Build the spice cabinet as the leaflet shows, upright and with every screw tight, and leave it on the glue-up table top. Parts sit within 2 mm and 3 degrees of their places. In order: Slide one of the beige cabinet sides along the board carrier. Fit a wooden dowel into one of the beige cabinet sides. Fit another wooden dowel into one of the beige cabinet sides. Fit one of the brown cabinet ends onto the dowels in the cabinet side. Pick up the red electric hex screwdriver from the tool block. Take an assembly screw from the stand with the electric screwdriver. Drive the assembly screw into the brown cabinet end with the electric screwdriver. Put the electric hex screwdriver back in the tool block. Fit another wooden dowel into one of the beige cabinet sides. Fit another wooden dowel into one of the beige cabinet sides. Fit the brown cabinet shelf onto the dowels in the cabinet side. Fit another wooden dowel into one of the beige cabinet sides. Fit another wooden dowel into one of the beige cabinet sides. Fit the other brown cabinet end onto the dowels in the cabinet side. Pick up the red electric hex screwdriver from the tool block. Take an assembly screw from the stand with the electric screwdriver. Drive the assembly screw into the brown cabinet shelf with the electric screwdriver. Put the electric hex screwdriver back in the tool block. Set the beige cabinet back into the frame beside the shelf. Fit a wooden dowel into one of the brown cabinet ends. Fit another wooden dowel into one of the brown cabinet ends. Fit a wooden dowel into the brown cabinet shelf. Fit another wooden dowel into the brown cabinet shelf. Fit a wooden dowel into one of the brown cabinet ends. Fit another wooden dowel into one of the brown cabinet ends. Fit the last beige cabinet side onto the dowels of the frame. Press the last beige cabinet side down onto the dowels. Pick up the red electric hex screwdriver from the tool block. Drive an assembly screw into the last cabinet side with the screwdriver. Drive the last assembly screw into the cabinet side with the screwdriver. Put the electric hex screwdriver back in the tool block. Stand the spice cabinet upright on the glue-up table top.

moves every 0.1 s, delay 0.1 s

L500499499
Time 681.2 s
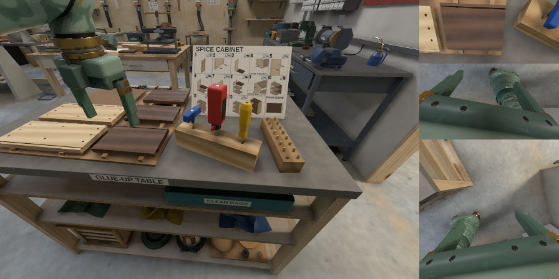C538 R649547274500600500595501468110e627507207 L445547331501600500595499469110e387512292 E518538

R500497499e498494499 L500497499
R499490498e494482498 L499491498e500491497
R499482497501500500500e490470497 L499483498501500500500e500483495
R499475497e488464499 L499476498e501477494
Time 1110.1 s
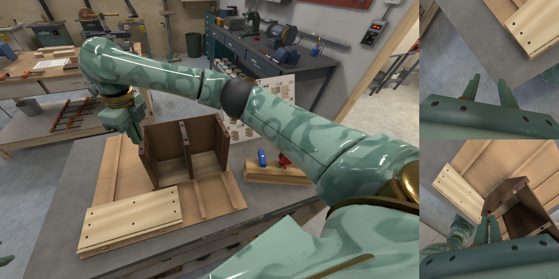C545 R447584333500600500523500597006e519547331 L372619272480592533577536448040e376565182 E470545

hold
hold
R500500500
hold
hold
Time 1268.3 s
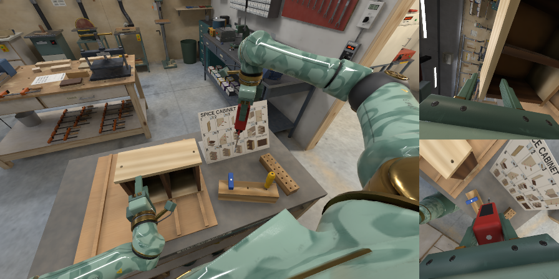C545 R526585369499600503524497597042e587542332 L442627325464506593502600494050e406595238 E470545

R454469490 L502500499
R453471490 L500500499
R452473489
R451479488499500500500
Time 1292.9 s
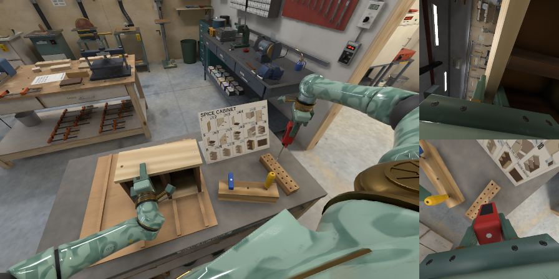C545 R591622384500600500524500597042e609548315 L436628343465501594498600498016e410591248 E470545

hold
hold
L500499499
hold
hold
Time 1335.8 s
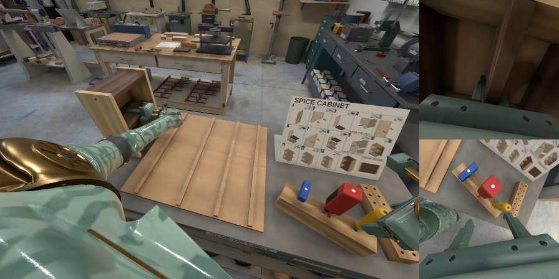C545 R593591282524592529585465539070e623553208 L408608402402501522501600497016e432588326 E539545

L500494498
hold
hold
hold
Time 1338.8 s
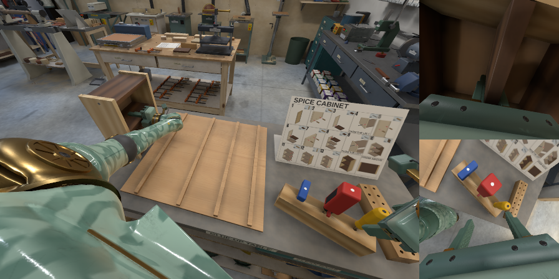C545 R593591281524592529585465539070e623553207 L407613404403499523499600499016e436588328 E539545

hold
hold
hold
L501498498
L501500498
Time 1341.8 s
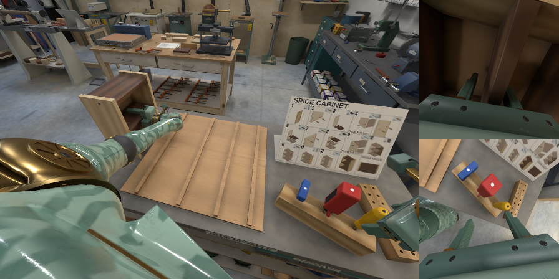C545 R593591282524592530585465539070e623553208 L407612404403499523498600499050e436588328 E539545

L508503497501500501500
L518504494
L528504492500500501500
L535501491
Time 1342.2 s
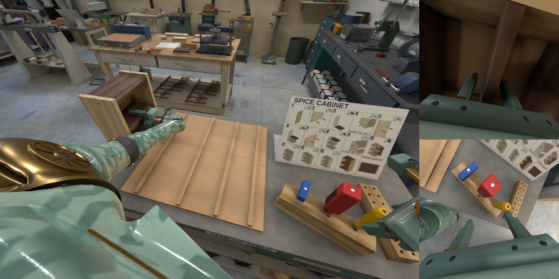C545 R593591282524592530585465539070e623553208 L412613402403498523497600500050e440590327 E539545

L539499490500500500500
L540499489500500499500
L539499489
L537500490
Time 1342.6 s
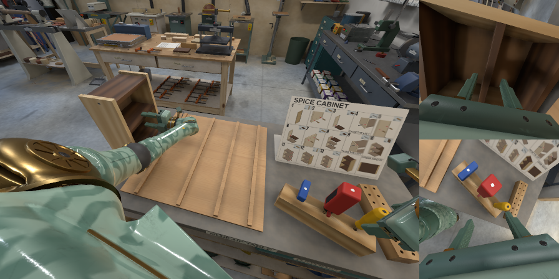C545 R593591282524592529585465539070e623553208 L429614398403498523498600499050e449595325 E539545

L530500492500500500500
L523500494
L512499497
hold
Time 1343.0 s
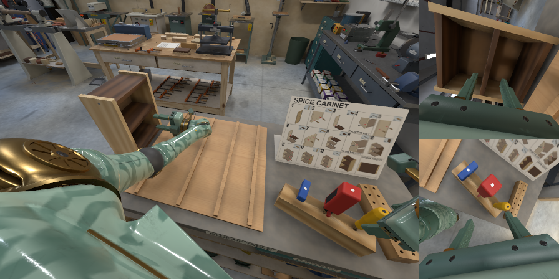C545 R593591282524592530585465539070e623553208 L440614395403498524498600499050e456596323 E539545

hold
hold
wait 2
L499501500
L499502501
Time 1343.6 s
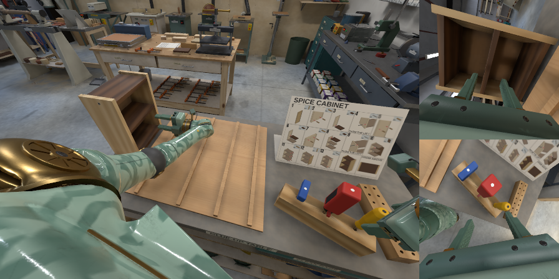C545 R593591282524592530585465539070e623553208 L441614395403498523498600499050e457596323 E539545

hold
hold
hold
hold
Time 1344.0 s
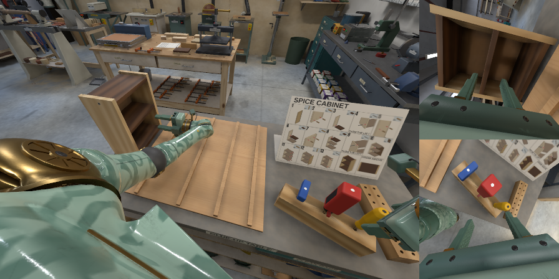C545 R593591282524592530585465539070e623553208 L441614395403498523498600499050e457596324 E539545

hold
hold
hold
hold
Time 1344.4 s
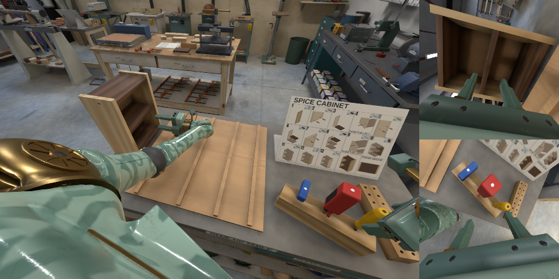C545 R593591282524592530585465539070e623553208 L441614395403498523498600499050e457596324 E539545

hold
hold
hold
hold
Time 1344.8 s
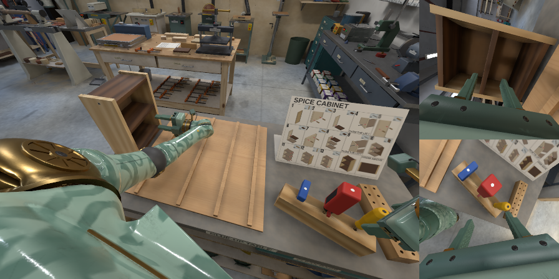C545 R593591282524592530585465539070e623553208 L441614395403498523498600499050e457596324 E539545

done
